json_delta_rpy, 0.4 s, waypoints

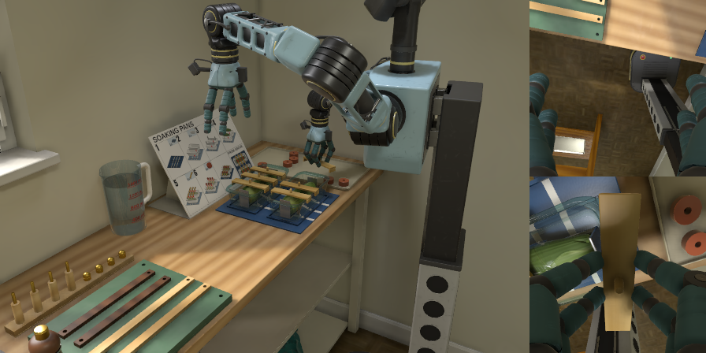R 343 -266 134, 0 0 -100, -47 -88 0, 21, tips 18 -18 130, 19 20 131, -19 19 131, -19 -18 130. L 385 339 465, 0 0 -100, 0 -100 0, 112, tips 19 66 131, 19 -66 131, -19 -66 131, -19 66 131. Base. Camera -126 1341 824, 35 -84 -41, -92 -38 -2

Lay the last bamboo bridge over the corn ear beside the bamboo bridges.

{"right": {"position": {"x": 20.6, "y": 58.5, "z": -10.1}, "rotation": {"roll": 0.1, "pitch": -0.4, "yaw": 17.9}, "grip": 0.06, "thumb": {"thumb_x": 0.0, "thumb_y": 22.0, "thumb_z": -10.0}, "index": {"index_x": 0.0, "index_y": -37.0, "index_z": -22.0}, "middle": {"middle_x": 0.0, "middle_y": -36.9, "middle_z": -21.9}, "ring": {"ring_x": 0.0, "ring_y": 34.9, "ring_z": -20.0}}, "left": {"position": {"x": 0.2, "y": 0.4, "z": -0.2}}, "base": {"forward": 0.0, "left": -0.2, "turn_left": 0.0}}
